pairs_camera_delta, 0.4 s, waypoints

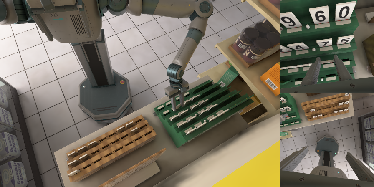R -260 -215 659, -1 43 90, -99 12 -7, 128. L 229 77 1084, 19 73 65, -88 43 -22, 43. Base. Camera 1150, 1 -43 -90

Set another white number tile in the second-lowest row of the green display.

R: position x=+0 y=+0 z=+0 rotation rx=+0.0 ry=+0.0 rz=+0.0 | L: position x=+0 y=+2 z=+3 rotation rx=+0.0 ry=+0.1 rz=+0.0 grip=-10 | base forward=+0 left=+0 turn_left=+0.0
